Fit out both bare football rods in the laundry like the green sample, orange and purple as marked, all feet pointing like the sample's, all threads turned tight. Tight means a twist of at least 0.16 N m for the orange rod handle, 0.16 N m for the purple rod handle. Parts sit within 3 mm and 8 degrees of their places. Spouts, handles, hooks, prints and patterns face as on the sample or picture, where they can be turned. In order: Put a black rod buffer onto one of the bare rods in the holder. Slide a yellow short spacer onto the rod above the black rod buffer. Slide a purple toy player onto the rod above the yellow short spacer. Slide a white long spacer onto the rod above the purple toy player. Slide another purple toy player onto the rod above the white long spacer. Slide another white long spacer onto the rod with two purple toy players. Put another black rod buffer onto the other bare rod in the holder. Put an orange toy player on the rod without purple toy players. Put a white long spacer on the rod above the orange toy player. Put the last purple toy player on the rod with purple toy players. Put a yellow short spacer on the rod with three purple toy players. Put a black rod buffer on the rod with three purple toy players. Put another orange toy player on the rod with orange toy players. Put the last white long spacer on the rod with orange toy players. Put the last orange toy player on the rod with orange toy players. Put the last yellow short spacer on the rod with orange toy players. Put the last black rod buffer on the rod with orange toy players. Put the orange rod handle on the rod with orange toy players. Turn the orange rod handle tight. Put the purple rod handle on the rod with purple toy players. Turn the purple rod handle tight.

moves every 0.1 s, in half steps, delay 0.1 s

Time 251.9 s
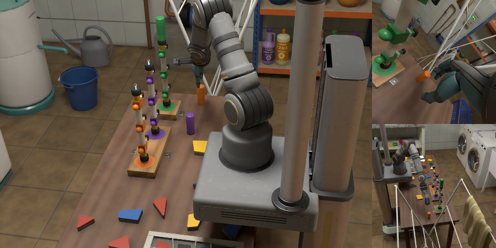C535 R501730645499600500507500600047t513510604i520569606m505569606e511629562

R522548586
R516534562500500500500
R507518535
R501508516
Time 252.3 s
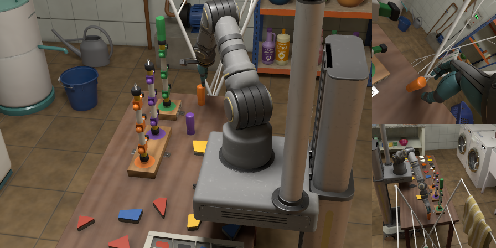C535 R504736657500600499506501600047t513510604i520569606m505569606e516637572

hold
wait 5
R499498498
hold
hold
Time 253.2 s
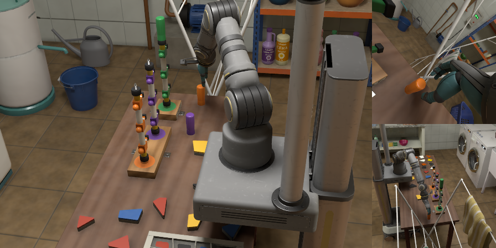C535 R505737658500600500506500600047t513510604i520569606m505569606e517639573

hold
R489522499502500499500
R481544500
R479552500501498497500
R487542500
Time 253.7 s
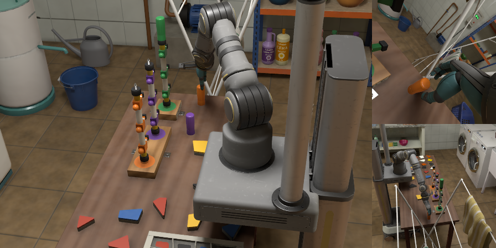C535 R503742658500600500506500600047t513510604i520569606m505569606e514641574

R494524500
hold
hold
hold
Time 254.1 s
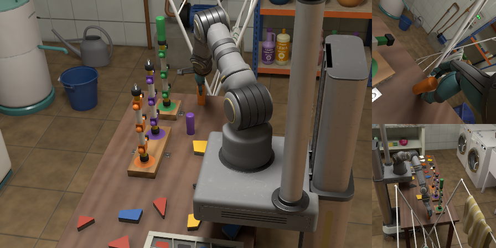C535 R501746658501600500506500600047t513510604i520569606m505569606e510645575

R500500500t500504501i500497500m500497500
Rt500509501i500492500m500491500
Rt500512500i500488500m500488500
Rt500512500i500488500m500487500
Rt500505500i500495500m500496500
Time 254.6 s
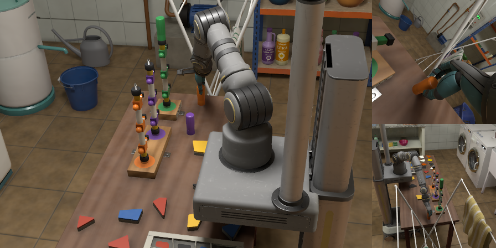C535 R502746658501600500506500600029t513519605i520560606m505560606e510645575

Rt501509498i499496499m500496498
R498500501500502500500t502522493i498491497m500491496
R497496499t504532486i498485495m500485493
R498474494500500500500i498484494
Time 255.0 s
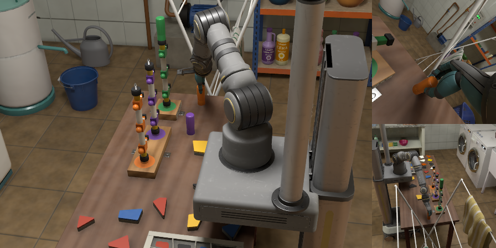C535 R501746658501600500506500600022t513523604i520558605m505557605e510645575

R496450487500498500500t503531486i498482494m499483493
R489424466499492498500e522436463
R479412442501488496500i497482494e519420443
R470408421500482494500e514414426
